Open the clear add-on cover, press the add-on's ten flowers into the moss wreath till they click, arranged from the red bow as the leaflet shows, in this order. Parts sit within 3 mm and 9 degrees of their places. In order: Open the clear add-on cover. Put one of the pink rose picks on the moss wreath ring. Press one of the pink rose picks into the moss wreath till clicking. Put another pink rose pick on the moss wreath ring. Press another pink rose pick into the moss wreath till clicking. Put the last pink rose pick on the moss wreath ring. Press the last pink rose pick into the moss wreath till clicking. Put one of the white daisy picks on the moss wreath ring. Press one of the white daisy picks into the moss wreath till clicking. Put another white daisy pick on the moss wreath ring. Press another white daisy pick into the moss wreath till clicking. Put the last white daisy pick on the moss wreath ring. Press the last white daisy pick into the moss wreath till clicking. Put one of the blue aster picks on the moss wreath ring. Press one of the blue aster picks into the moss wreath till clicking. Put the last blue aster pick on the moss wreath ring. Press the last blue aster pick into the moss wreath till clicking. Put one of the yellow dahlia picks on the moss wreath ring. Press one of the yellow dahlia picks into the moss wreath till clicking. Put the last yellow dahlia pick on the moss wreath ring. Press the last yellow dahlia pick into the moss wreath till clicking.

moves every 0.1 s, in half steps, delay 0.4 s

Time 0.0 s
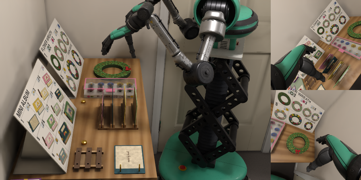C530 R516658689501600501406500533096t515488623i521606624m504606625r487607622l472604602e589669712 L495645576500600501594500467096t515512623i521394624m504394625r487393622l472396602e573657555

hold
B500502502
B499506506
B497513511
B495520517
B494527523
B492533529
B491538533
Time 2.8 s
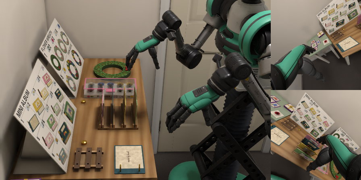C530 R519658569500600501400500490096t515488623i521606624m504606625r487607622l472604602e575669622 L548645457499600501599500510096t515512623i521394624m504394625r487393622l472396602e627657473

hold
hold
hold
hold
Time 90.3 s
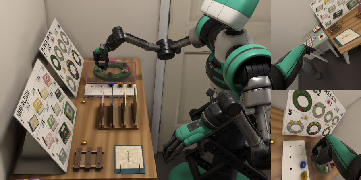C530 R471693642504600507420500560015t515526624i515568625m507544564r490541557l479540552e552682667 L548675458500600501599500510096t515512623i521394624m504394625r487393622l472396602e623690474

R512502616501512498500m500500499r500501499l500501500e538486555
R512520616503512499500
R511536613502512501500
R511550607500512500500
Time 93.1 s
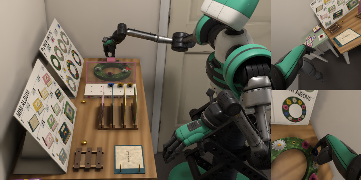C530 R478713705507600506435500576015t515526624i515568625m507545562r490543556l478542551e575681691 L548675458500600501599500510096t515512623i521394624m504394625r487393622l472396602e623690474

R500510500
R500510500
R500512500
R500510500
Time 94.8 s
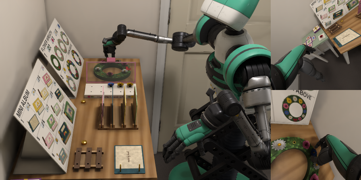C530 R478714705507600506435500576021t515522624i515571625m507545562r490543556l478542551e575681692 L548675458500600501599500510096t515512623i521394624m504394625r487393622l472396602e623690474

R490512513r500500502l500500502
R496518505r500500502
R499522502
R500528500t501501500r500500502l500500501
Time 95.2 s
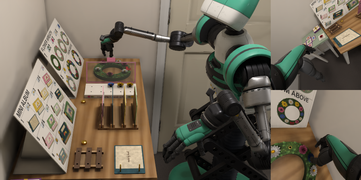C530 R474712710507600506435500576025t515519624i515575625m507543572r490541563l478540557e572679691 L548675458500600501599500510096t515512623i521394624m504394625r487393622l472396602e623690474

R500530500
Rm500500501
R501528503t502502500l501499501
hold
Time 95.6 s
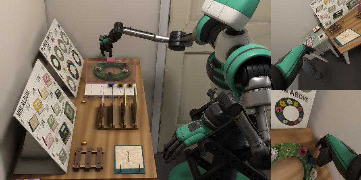C530 R473713711506600506435500576027t514517624i515575625m507544574r490541565l478540558e571679690 L548675458499600501599500510096t515512623i521394624m504394625r487393622l472396602e623690474

Rt502502501
Rt502503501
R503506499t502497501i500506500
R502470494502500501500t502496501
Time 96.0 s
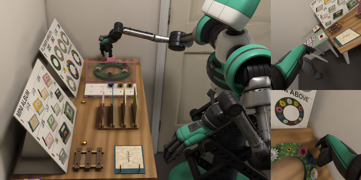C530 R473714711506600505435501576028t514517624i515575625m507544574r490541566l479539559e570679689 L548676458500600501599500510096t515512623i521394624m504394625r487393622l472396602e623690474

R503434482501500503500t502494501
R507406462t500496500
R514410436498502504500t499499499
R515424417495506507500
R514440404491510511500
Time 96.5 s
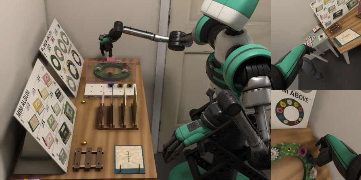C530 R474711710507600505435501576032t516515625i515580625m507544574r490541566l479539560e571679690 L547675458500600501599500510096t515512623i521394624m504394625r487393622l472396602e623690474

R515454398489512515500e488512482
R517464392489514517500
R519472389489514517500
R518482386488514519500
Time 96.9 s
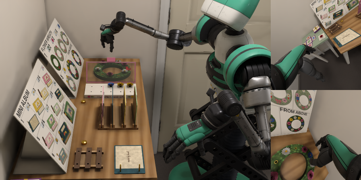C530 R476694697502600503437499578035t515513624i515581625m507544574r490541566l479539560e569677690 L548675458500600501599500510096t515512623i521394624m504394625r487393622l472396602e623690474

R516490385487516521500
R518502386487516521500
R518512386487516521500
R518528390488514519500e499538452
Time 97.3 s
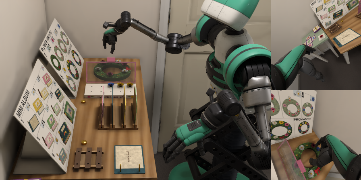C530 R478687675490599496445498583035t515513624i515581625m507544574r490541566l479539560e566681685 L548675458500600501599500510096t515512623i521394624m504394625r487393622l472396602e623690474

R517546399489514517500e508538456
R515566419489512517500e524540464
R511582444489510515500e540542478
R510586472491510511500e545536491
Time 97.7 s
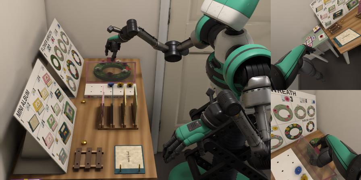C530 R481688652474596490455497589035t515513624i515581625m507544574r490541566l479539560e564688675 L548675458500600501599500510096t515512623i521394624m504394625r487393622l472396602e623690474

R505576493494508508500
R503552503495504507500
R500524504
hold
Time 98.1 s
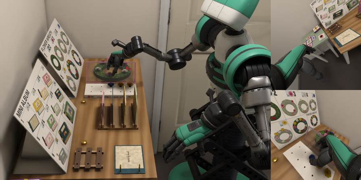C530 R483702637462592486462499593035t515513624i515581625m507544574r490541566l479539560e568696668 L548675458500600501599500510096t515512623i521394624m504394625r487393622l472396602e623690474

hold
hold
hold
hold
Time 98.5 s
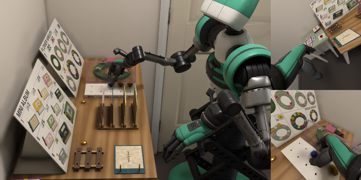C530 R483710637459590484465500594035t515513624i515581625m507544574r490541566l479539560e575700668 L548675458500600501599500510096t515512623i521394624m504394625r487393622l472396602e623690474

hold
R500514500t500505500i500495500
R497528501
R497534501i500495500
R499528502t500504500i500495500
R500520500i500495500
R501512498t499503500i500495500
Rt499503500i500495500
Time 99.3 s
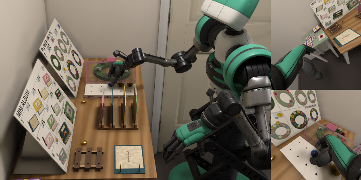C530 R483714637459590484465500594029t515517624i515577625m507544574r490541566l479539560e575700668 L548675458500600501599500510096t515512623i521394624m504394625r487393622l472396602e623690474

Rt500504500i500495500
Rt500504500i500495500
Rt500504500i500495500
Rt500501500i500499500
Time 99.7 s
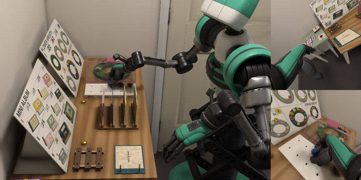C530 R483718637459590484465500594023t515520624i515571625m507544574r490541566l479539560e577701668 L548675458500600501599500510096t515512623i521394624m504394625r487393622l472396602e623690474

Rt501503500i501495499m500500499r500500499
Rt501505499i501493498m500500497r500500497l500500498
Rt501506499l501500497
Rt500508498i500492498m500500497r500500497
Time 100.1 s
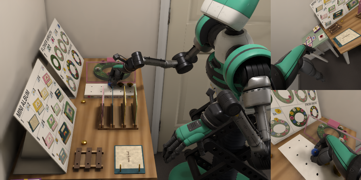C530 R483718637459590484465500594018t515523624i515567626m507544574r490541566l479539560e577701668 L548675458500600501599500510096t515512623i521394624m504394625r487393622l472396602e623690474

R501486498m500500497r500500497l501500497
R502464494m500500497r500500497
R501436492500496500500i501492498m500500497r500500497l500500498e474486500
R503414493500490500500m500500497r500500497l500501498e467480506
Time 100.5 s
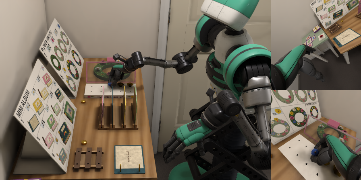C530 R483718637459590484465500594017t515524624i515566625m507544572r490541564l479539557e577701668 L548675458500600501599500510096t515512623i521394624m504394625r487393622l472396602e623690474

R503400508502482501500t501508499i501491498m500500497l500501498e472474521
R505400535501474498500m500500497r500501497l500501498e486470538
R506408563501470498500t501509499i502490498m500500497
R507422586500466500500t501511498l500501499
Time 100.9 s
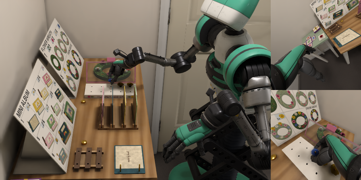C530 R483709636459590484463500593016t515524624i515566625m507544568r490540561l479539555e575700668 L548675458500600501599500510096t515512623i521394624m504394625r487393622l472396602e623690474

R509440597500464500500m500501498r499501499l500501499
R510456606500462500500i501490497r499501499
R510480604500464500500t501511498i501489497l500501499
R512508596499468502500r500501499
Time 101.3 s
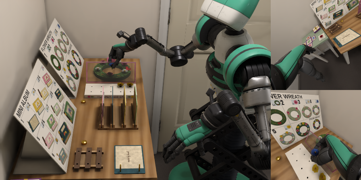C530 R484690643463590477447500585016t515524624i515565625m507544564r490541558l479540552e571694674 L548675458500600501599500510096t515512623i521394624m504394625r487393622l472396602e623690474

R512540579499470502500
R512570559500470500500r500501499
R510592539502470501500
R509604519502472501500
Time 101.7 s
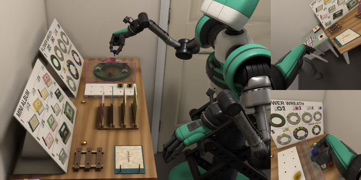C530 R486683663470590468427500568016t515524624i515565625m507545563r490542557l478541551e582690687 L548675458500600501599500510096t515512623i521394624m504394625r487393622l472396602e623690474

R508600506500476500500
R504582500500484500500
R503554499500490500500
hold
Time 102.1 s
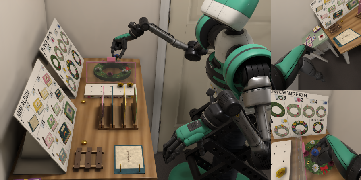C530 R489697674477590463414500551016t515524624i515565625m507545563r490543556l478542551e595693688 L548675458500600501599500510096t515512623i521394624m504394625r487393622l472396602e623690474

R501506498
hold
hold
hold
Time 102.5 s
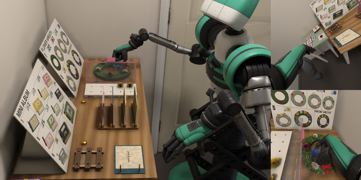C530 R490712674482590460409500541016t515524624i515565625m507545563r490543556l478542551e602696686 L548675458500600501599500510096t515512623i521394624m504394625r487393622l472396602e623690474

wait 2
R501498498
R500498494
R502500490
R500500489
R501502487
